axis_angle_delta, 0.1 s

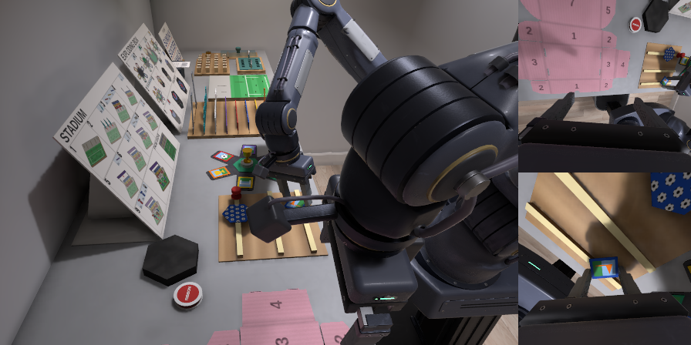R 346 -59 25, -27 1 -96, 75 -63 -22, 50. L 383 372 254, 0 -26 -97, 0 -96 26, 110. Base. Camera 491 612 567, -6 -82 -57, -100 7 1

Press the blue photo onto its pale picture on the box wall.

right position: 0.0 0.0 -0.1; rotation: -0.53 0.85 0.00 0.1; gripper: 4.7
left position: 0.0 0.0 0.0
base: 0.0 0.0 0.0
